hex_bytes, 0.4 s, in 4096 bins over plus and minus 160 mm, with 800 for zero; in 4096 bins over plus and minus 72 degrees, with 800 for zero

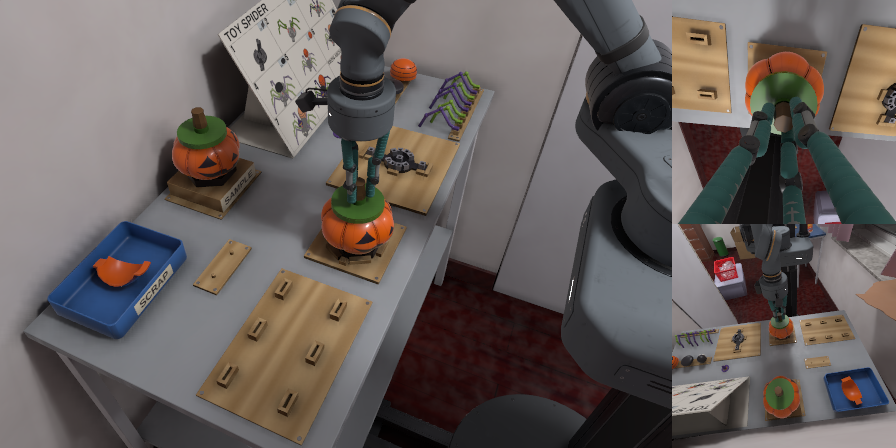R 37 616 672, 0 100 0, -41 0 91, 24. Base. Camera 757, 0 72 69, 100 0 0

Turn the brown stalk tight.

7FB7FD801800805B7DB15800800800
